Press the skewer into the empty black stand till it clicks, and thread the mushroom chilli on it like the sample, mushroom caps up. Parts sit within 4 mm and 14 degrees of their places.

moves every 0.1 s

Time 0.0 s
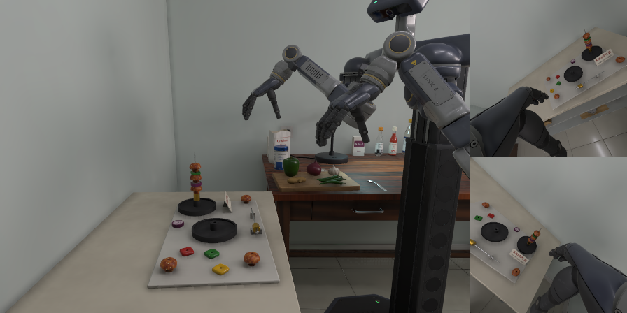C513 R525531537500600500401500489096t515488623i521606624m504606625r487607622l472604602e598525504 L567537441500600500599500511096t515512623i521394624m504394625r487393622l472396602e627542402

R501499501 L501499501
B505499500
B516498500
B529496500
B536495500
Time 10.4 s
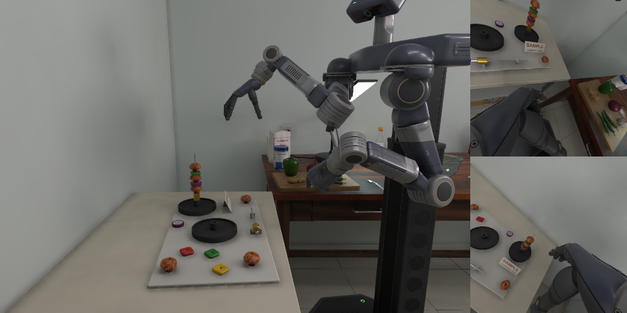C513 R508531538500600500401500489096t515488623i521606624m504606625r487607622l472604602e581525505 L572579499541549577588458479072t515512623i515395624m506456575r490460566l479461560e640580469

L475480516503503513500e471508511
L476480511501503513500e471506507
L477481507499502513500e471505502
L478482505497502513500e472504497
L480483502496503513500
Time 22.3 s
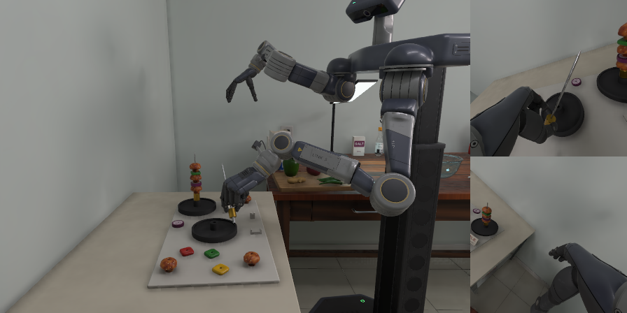C513 R508519606500600500401500489096t515488623i521606624m504606625r487607622l472604602e541487541 L496592467478596516589513544008t516469624i515438625m507455563r490457556l478458551e596571433

L490493497516494507500e508505504
L489494497516494507500e508506506
L489495497516494507500e507506506
L489494497516494507500e506505506
L490494497516494507500e506505507
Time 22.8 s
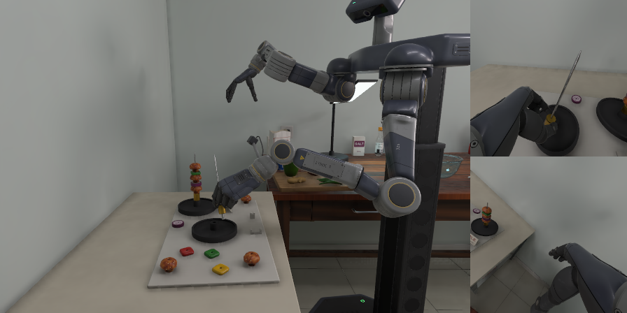C513 R508519606500600500401500489096t515488623i521606624m504606625r487607622l472604602e541487541 L489588467463583541582508557008t515469624i515438625m507455563r490457556l478458551e600574436

L490496497516494507500e506505508
L491498498515494507500e506506508
L493500498514495506500
L497502499511496505500
L499503499507497504500
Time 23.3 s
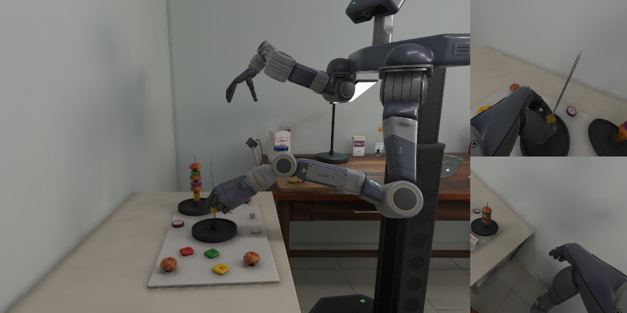C513 R508519606500600500401500489096t515488623i521606624m504606625r487607622l472604602e541487541 L484588466450566556575501566008t515469624i515438625m507455563r490457556l478458551e604577440

L501503500504498502500
L501502500
L501502501
hold
hold
hold
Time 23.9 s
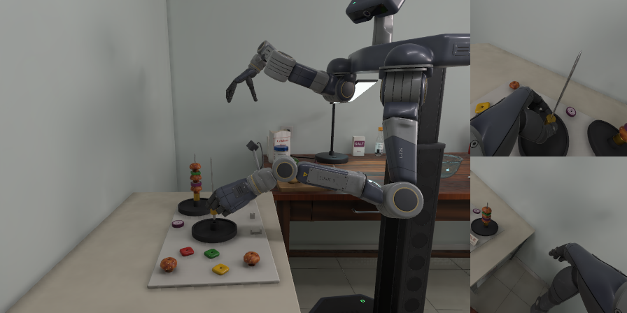C513 R508519606500600500401500489096t515488623i521606624m504606625r487607622l472604602e541487541 L484589466449564557575500567008t515469624i515438625m507455563r490457556l478458551e606578442

L502501501500501501500
L502504501500501502500
L502508501
L501510501500500501500
L501513500
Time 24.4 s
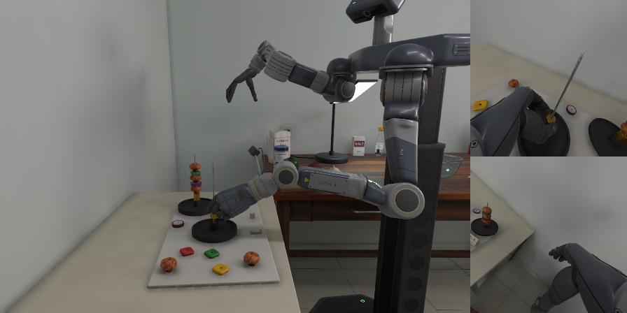C513 R508519606500600500401500489096t515488623i521606624m504606625r487607622l472604602e541487541 L484593467448563558575502566008t515469624i515438625m507455563r490457556l478458551e607579444

L501514500
L501508500
hold
hold
hold
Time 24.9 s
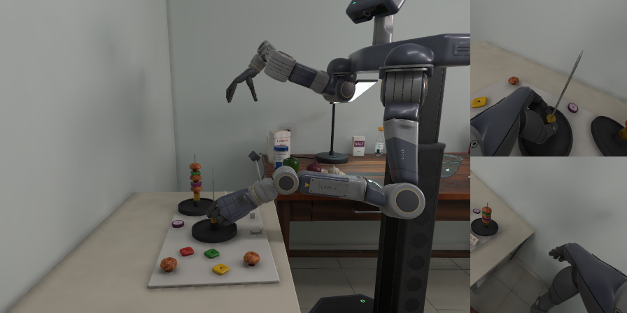C513 R508519606500600500401500489096t515488623i521606624m504606625r487607622l472604602e541487541 L484596467448563558575502566008t516469624i515438625m507455563r490457556l478458551e608579445

L501507501500500499500t501483494i503519493r500500501
L501513502500500498500t503468486i506532484m500500501l501500501
L502518503500500497500t505455475i510543472
L502521503t504455475i510543472
L502521503t504456474m500500499r500500499l500500499
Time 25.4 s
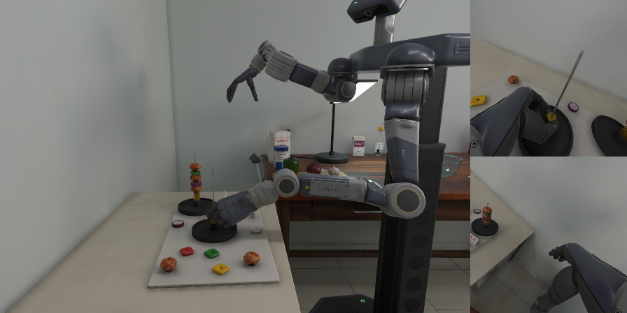C513 R509519606500600500401500489096t515488623i521606624m504606625r487607622l472604602e541487540 L485598467447562558575503566005t520466623i516437624m507455564r490457557l479458552e608580446

hold
L500518501500500495500
hold
hold
L500508500500500497500e499499498
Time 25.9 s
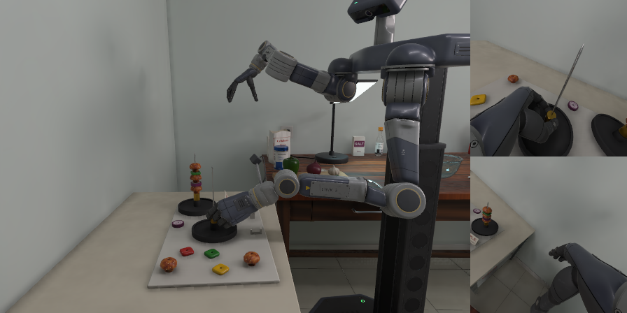C513 R509519606500600500401500489096t515488623i521606624m504606625r487607622l472604602e541488540 L485598467448563558576503565004t521464622i516435625m507455563r490457556l478458551e608580446

L501499500500500498500e500499497
L501495500e499499498
L501493499500499499500e499499498
L502493498
hold
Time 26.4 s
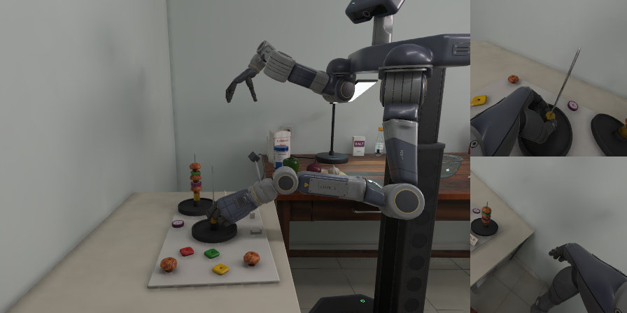C513 R508519606500600500401500489096t515488623i521606624m504606625r487607622l472604602e541487541 L485597468449564557575501566004t518464622i515435625m507455563r490457556l478458551e608580445

hold
hold
L501496498t502478490i505526490
L501498498t501500500i500501500
Lt500501500i499498500
L501498499t499502500i498497500
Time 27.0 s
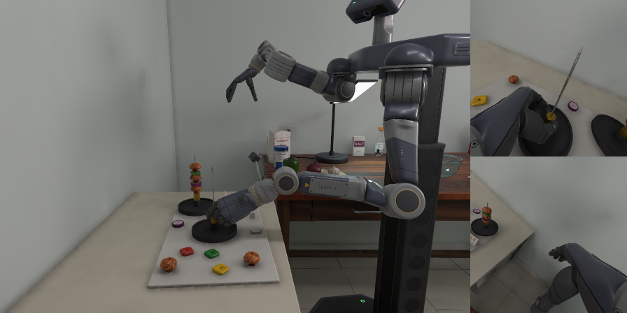C513 R508519606500600500401500489096t515488623i521606624m504606625r487607622l472604602e541487541 L485597467448564557575502566008t518467623i515433625m507455563r490457556l478458551e609580445

Lt500502499i499496499
L502500499t499511500i500492500m500501503r500501502l500501501
L507497494t498522501i499484501m500501506r500503503l501503503
L514494487t497523501i499483501r500502506l501502505
L520491479t498515501i500490500m500500506r500501504
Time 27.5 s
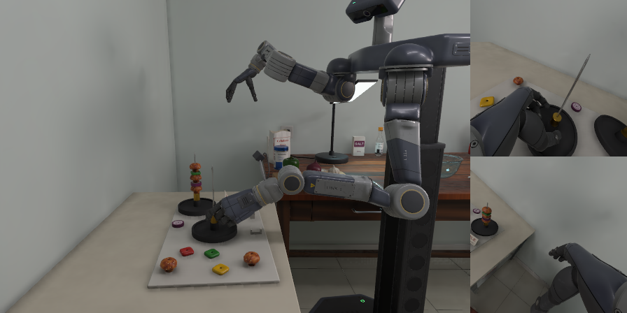C513 R508519606500600500401500489096t515488623i521606624m504606625r487607622l472604602e541487541 L489595463448564557575502566038t516489624i515416626m507456568r490460560l479461555e611580446

L523491473499500499500m499500506r500500503
L525493466496499496500r500500502l500499503e515498495
L526496461493499493500r500500502
L526497458492498491500m500500501r500500502
L525498458491497489500r500500502l500500501
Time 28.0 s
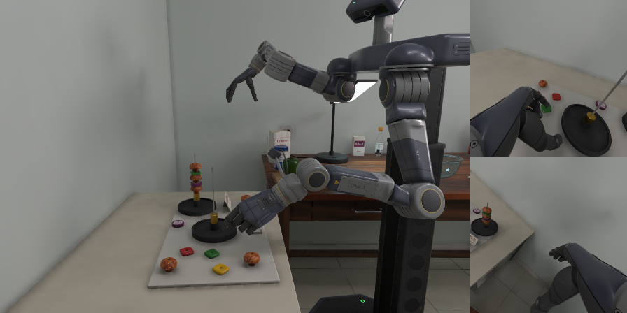C513 R508519605500600500401500489096t515488623i521606624m504606625r487607622l472604602e541487541 L502593442454575548573501568041t515492624i515415625m506457574r490460564l479460558e620580444

L525498459490497489500r500500502e505492479
L525498459490498489500r500500502l500501501e506490478
L523499463491498490500e505490481
L518500469492498492500
L512502480494498494500
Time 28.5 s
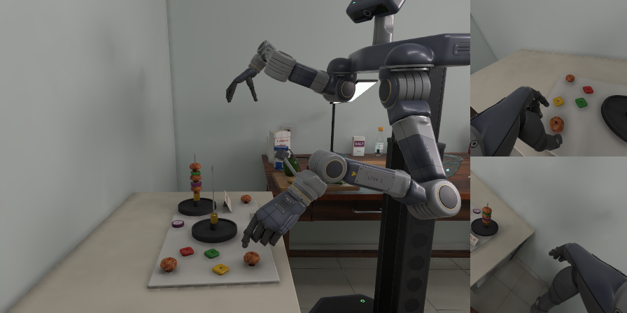C513 R508519605500600500401500489096t515488623i521606624m504606625r487607622l472604602e541487541 L514593421467588533570500571041t515492624i515415625m506457574r490460566l478461559e623575435

L506502490496499496500
L502502497498499497500
L501501500
L501500501499500500500
L501500501
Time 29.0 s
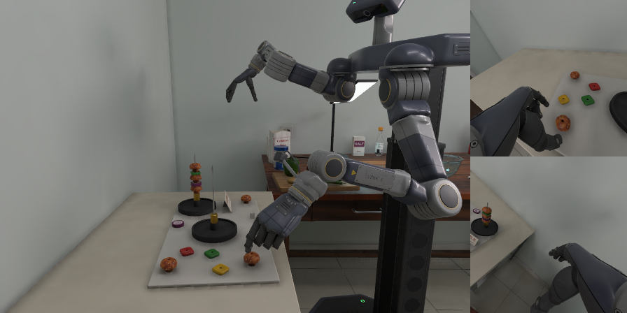C513 R508519605500600500401500489096t515488623i521606624m504606625r487607622l472604602e541487541 L514594419470591530569500572041t515492624i515415625m506457574r490460566l478461559e622575434

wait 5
L501499501
hold
hold
L494509508t500495500i500506500
L487520513
L489523512t500495500
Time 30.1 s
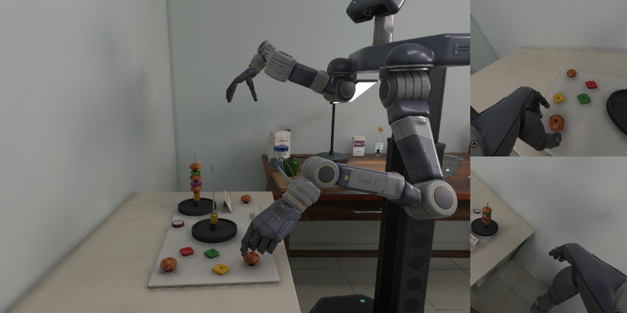C513 R508519605500600500401500489096t515488623i521606624m504606625r487607622l472604602e541487541 L511600423470591530569500572035t515488624i515420625m506457574r490460566l478461559e621576436

L495520507t500496500i500505500
L499513503500499500500t500497500i500505500e500501503
L501507501t500497500i500505500
Lt500496500i500505500
Lt500496500i500505500
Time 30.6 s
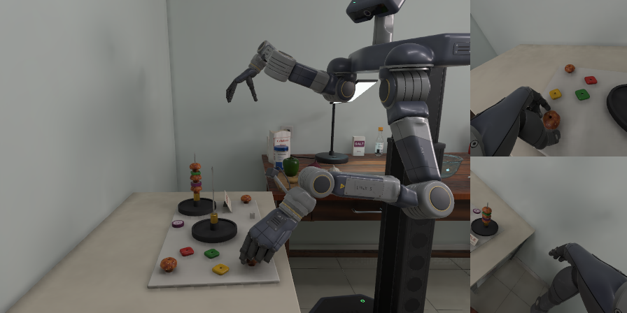C513 R508519605500600500401500489096t515488623i521606624m504606625r487607622l472604602e541487540 L510605424470591529569499573027t515483624i515426625m506457574r490460566l478461559e621577438

L501499500t500496500i500505500
Lt500496500i500505500
Lt500496500i500505500
Lt500499500i500502500
Lt500496499i500504499
L501498501t500492499i501508498m500500497r500500497l501500498
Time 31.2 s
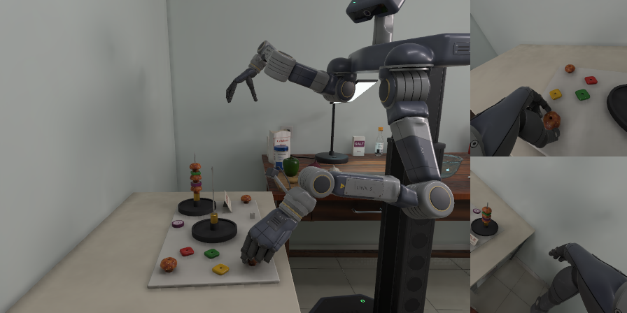C513 R508519605500600500401500489096t515488623i521606624m504606625r487607622l472604602e541487540 L510605424470591529569499573022t515480624i515430626m506457574r490460566l478461559e621577438

L501490501t500490498i501509497
L499479503499501500500t500489498i501510498m500500497l501499497
L495466509500502500500m500500497r500500497
L490458517500503500500m500500497l501500498e481487475
L486455524500503500500t501489498i501510498m500500497r500500497l500500498e474484473
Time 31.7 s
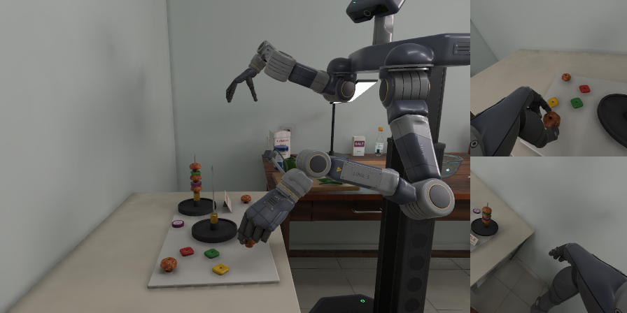C513 R508519605500600500401500489096t515488623i521606624m504606625r487607622l472604602e541487540 L508592428470591530571500571019t515478624i515432625m506456569r490460562l479460556e616573431

L483456529500503500500i501511497m500500497r500500497l500500498e468481475
L482457530500503500500t501489498m500500497l500500498e463479478
L482457530500504500500m500500497r500499497l500499498e460477481
L482457530500504500500t500488498m500500497l500499498e458475485
L481457531500504500500e457472490
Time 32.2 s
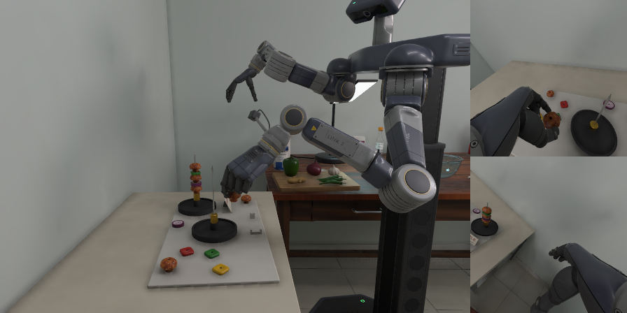C513 R508519605500600500401500489096t515488623i521606624m504606625r487607622l472604602e541487541 L498568444473591531575500566018t516478624i515433625m506456564r491459558l479459553e596562420

L480460533500504501500m500499498r499499499l500499498e457472495
L479464534500503501500e457472501
L479470535501503500500e459474506
L480476535501504500500m500499500r500499499
L486487526
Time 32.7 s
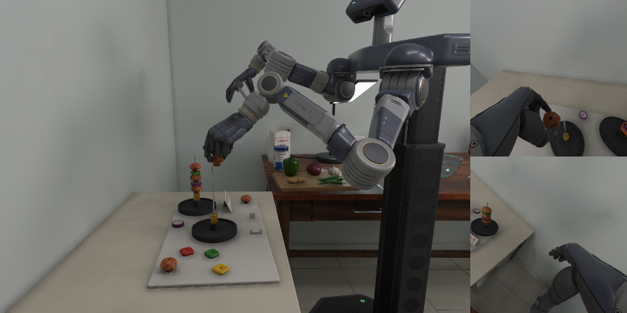C513 R508519606500600500401500489096t515488623i521606624m504606625r487607622l472604602e541487540 L486550463475591534579499561019t515478624i515433625m506455563r490458557l478458551e573547422

L492496516500502501500
L497501507
L500503501
L501502500500500500500
hold
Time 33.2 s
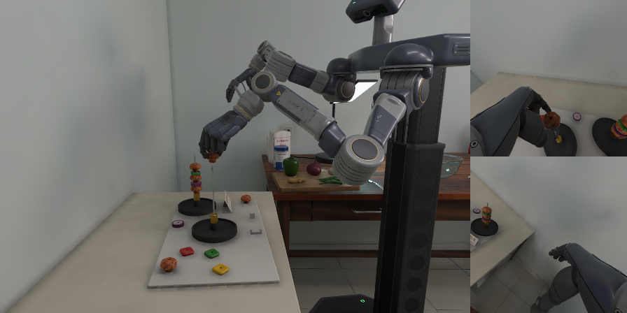C513 R508519605500600500401500489096t515488623i521606624m504606625r487607622l472604602e541487541 L484550467475591534580500560019t515478624i515433625m506455563r490458556l478458551e571546424

hold
L501503500
L501507500
L501510500
L501512500
